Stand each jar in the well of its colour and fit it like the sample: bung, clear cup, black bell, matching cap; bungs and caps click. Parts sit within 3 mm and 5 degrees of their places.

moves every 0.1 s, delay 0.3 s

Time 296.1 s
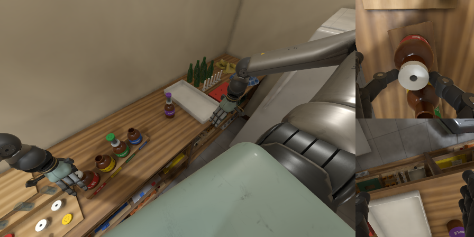C552 R563640360500600500415501448126t500425645i523574647m500574647r477574647e607524318 L376655284500600500440500580040t500529644i523422645m500471647r477411640e359551220

Li500483490m500494500r500495496
Li500483489m500497501r500489492
Lt500502501i500488491
Li500492493r500491493
L500494498i500495495
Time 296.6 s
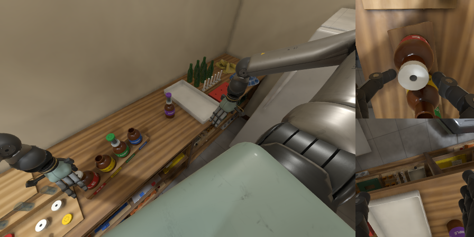C552 R563640360500600500414501448126t500425645i523574647m500574647r477574647e608524317 L376655284500600500440500580052t500535644i523409638m500465646r477410639e359551220

L500486498i500496497r500496497
L500483499r500496497
L501487499
L501492499r500497497
Lr500497497
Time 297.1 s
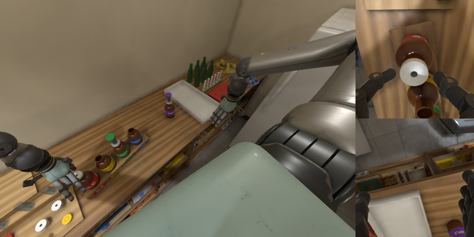C552 R563640360500600500414501448126t500425645i523574647m500574647r477574647e608524317 L376652284500600500440500580053t500536645i523398629m500465647r477401633e359550219

hold
Lr500496496
hold
L501500498r500497497
hold
L500500499
Lr500497498
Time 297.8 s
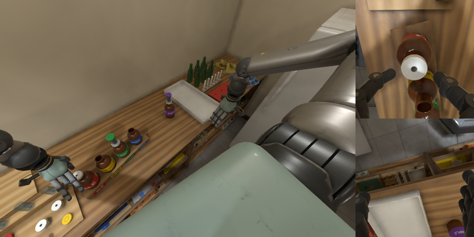C552 R563640360500600500414501448126t500425645i523574647m500574647r477574647e608524317 L377649284500600500440500580053t500536645i523397629m500465647r477400632e358549219

hold
Lm500501500r500497497
Lt500496500m500504500
Lt500495500m500505500
Lt500495500m500506500
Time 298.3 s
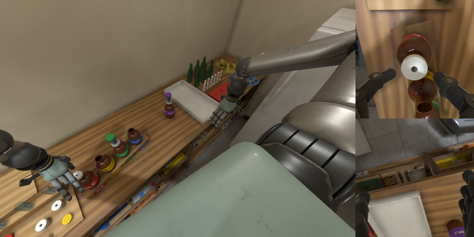C552 R563640360500600500415501448126t500425645i523574647m500574647r477574647e608524317 L377649284500600500440500580053t500536645i523397629m500465647r477399630e358549219

Lt500494500m500506500
Lt500494500m500506500
Lt500494500m500506500
Lt500494500m500506500
Lt500494500m500506500
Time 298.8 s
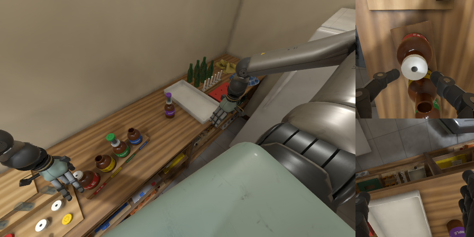C552 R563640360500600500414501448126t500425645i523574647m500574647r477574647e608524318 L377649284500600500440500580039t500530645i523397629m500473647r477398629e358549219

Lt500494500m500506500
Lt500494500m500506500
Lt500494500m500506500
Lt500494500m500506500
Lt500494500m500506500
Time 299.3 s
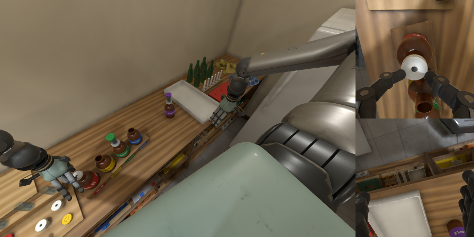C552 R563640360500600500414501448126t500425645i523574647m500574647r477574647e608524318 L377649284500600500440500580025t500523645i523397629m500480647r477398629e358549219

Lt500494500m500506500
Lt500494500m500506500
Lt500494500m500506500
Lt500494500m500506500
Lt500494500m500505500
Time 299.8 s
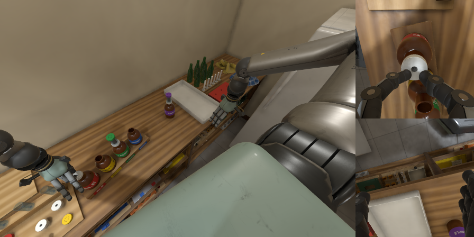C552 R563640360500600500414501448126t500425645i523574647m500574647r477574647e608524318 L377649284500600500440500580008t500515645i523397629m500488647r477398629e358549219

Lt500494498m500509496r500501501
Lt500480489i500503502m500530481r500504504
Lt500477487i500508506m500534477r500506505
Lt500482491i500506505m500527485r500506505
Lt500490495i500506505m500516491r500506505
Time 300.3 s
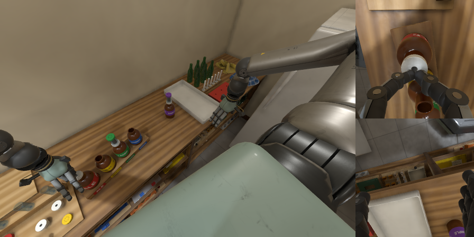C552 R563640360500600500414501448126t500425645i523574647m500574647r477574647e608524318 L377649284500600500440500580000t500508645i523397629m500495647r477398629e358549219

Lt500497498i500507505m500507497r500506505
Lt500500499m500504498r500507505
Li500507504m500503498r500504503
Lr500499499
Li500502501r500498499
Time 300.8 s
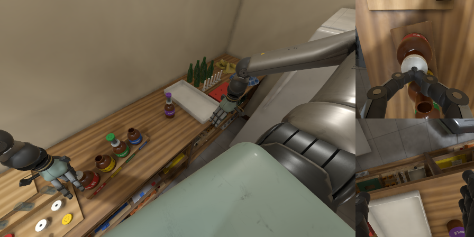C552 R563640360500600500414501448126t500425645i523574647m500574647r477574647e608524318 L377649284500600500440500580000t500508645i523407637m500495647r477406636e358549219

Li500499500r500497498
Li500498499r500499499
Li500498499r500498498
Lr500498498
Lr500501500
L500504498r500503502
L501510498499500501500t500499499
L501513498
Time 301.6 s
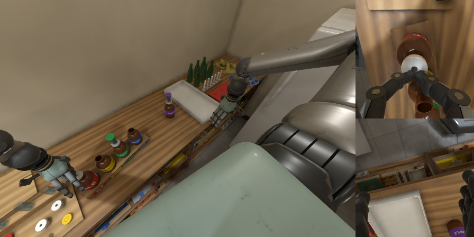C552 R563640360500600500414501448126t500425645i523574647m500574647r477574647e608524318 L377649284500600500440500580000t500509644i523410639m500494646r477406636e358549219

L500512499500500500500i500499499
L500514498t500482490i500498499m500528482
L500517498t500468477i500501500m500545460r500502501
L500517497t500462470i500505503m500551446r500505503
Lt500465473i500506504r500507504
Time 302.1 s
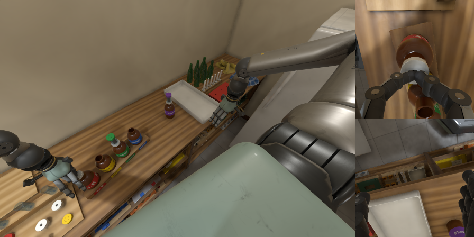C552 R563640360500600500415500448126t500425645i523574647m500574647r477574647e607525318 L376652285499600500440500580000t500509643i523410639m500494645r477409638e358550221

L502512495t500465474i500507504m500551447r500507504
L502508495t500508505i500485489m500495503r500485489
L502503495t500506505
L502498495m500496502
L502497496t500502503
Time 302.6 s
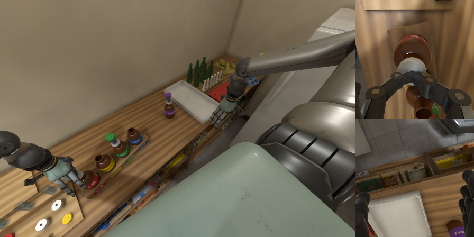C552 R563640360500600500415500448126t500425645i523574647m500574647r477574647e607525318 L375653285499600500440499580000t500504640i523415642m500495644r477415642e358551221

Lt500499502
L501499497
Lt500494498m500511496
Lt500478487i500504504m500535478r500504504
Lt500466474i500506505m500549455r500506505
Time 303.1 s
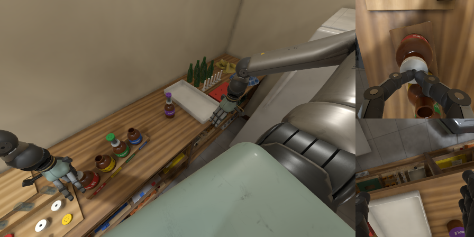C552 R563640360500600500414501448126t500425645i523574647m500574647r477574647e608524317 L377652284500600500440500580000t500509645i523398630m500492646r477398630e359550220

Lt500463470m500550448
Lt500479484i500502501m500535470r500502501
Lt500510499i500496497m500500496r500496497
Lt500532502i500494495m500470501r500494495
Lt500532502m500466503r500495496
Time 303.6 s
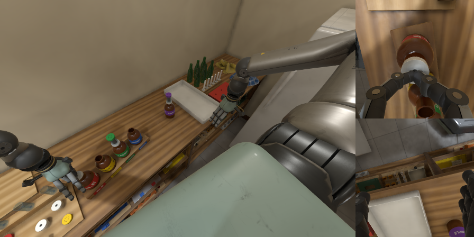C552 R563640360500600500415501448126t500425645i523574647m500574647r477574647e608524317 L377652284500600500440500580000t500505643i523403634m500495645r477403634e359550220

Lm500470503
Li500498498m500486501r500498498
Lt500506500i500497497
hold
hold
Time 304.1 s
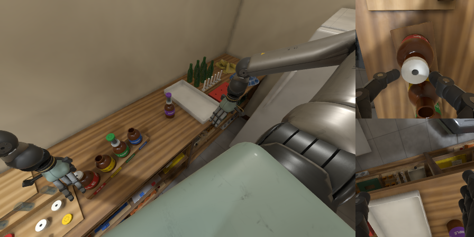C552 R563640360500600500415500448126t500425645i523574647m500574647r477574647e608524317 L377652284500600500440500580052t500535645i523400631m500465647r477399631e359550220

L500499499
L500495499
L500492498
L499494497500499500500
L498497496500498500500
L495498493500497500500
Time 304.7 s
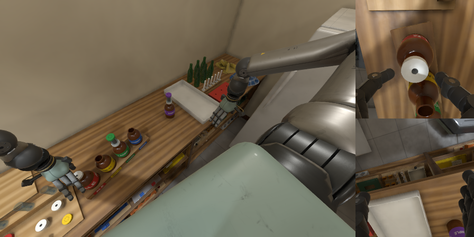C552 R563640360500600500414500448126t500425645i523574647m500574647r477574647e608524317 L377650284500600500440500580057t500538645i523400631m500463647r477399631e358549219

L490500488500494500500
L483506479500489500500
L478513472501485500500e496504473
L476516470501482500500
L477517471500482500500
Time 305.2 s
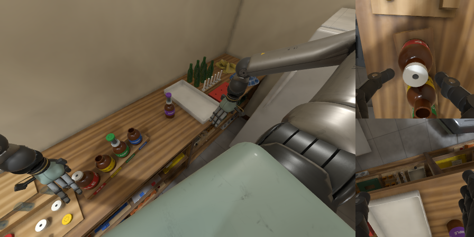C552 R563640360500600500415500448126t500425645i523574647m500574647r477574647e607524317 L373650280500600499434500575057t500538645i523400631m500463647r477399631e358549216

L478517472500482500500
L478516474500482500500
L479516475500482500500
L479517474500482500500
L479517474500482501500
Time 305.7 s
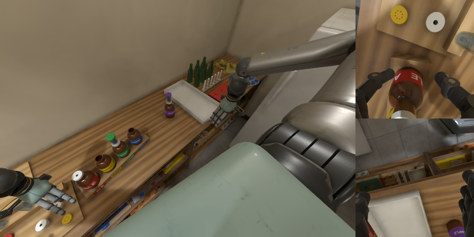C552 R563640360500600500415501448126t500425645i523574647m500574647r477574647e608524318 L361659266500600500413500549057t500538645i523400631m500463647r477399631e357553202

L479518473500482501500
L478520472500482500500
L478522473500482500500
L478522473500483500500e502504492
L479520474501485501500e501503494
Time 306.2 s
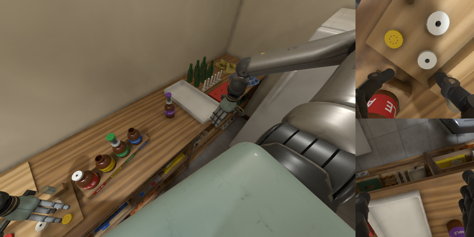C552 R563640360500600500414501448126t500425645i523574647m500574647r477574647e608524318 L349669252500600500401500517057t500538645i523400631m500463647r477399631e358556191

L482517478501489501500
L487512483500492500500
L494506491500496500500
hold
hold
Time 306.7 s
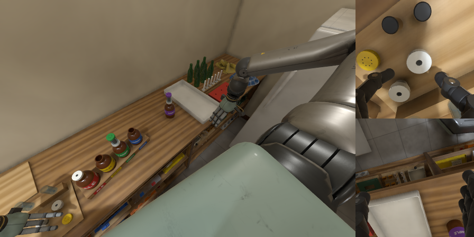C552 R563640360500600500414501448126t500425645i523574647m500574647r477574647e608525318 L338680239500600500401500490057t500538645i523400631m500463647r477399631e359559186

hold
hold
L501506499t500498501i500498498m500502500r500498498
L501512499t500495501m500505500
L501515499t500495500
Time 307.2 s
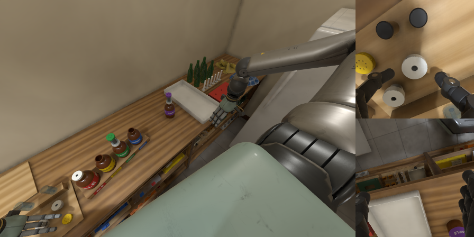C552 R563640360500600500414501448126t500425645i523574647m500574647r477574647e608524318 L337681238500600500401500488057t500538645i523400631m500463647r477399631e359560186

L501514500t500495500i500497497m500505500
L501509499t500495500m500505500
Lt500495500m500506500
Lt500495500m500506500
Lt500495500m500506500
